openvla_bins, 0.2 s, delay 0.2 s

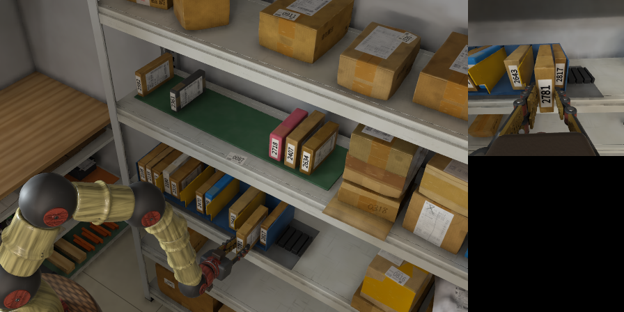R 21 303 1769, 52 -26 81, 83 37 -41, 32. Base. Camera 1483, 0 -75 -67

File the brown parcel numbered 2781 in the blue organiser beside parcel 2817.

139 121 141 128 128 128 0 128 128 128
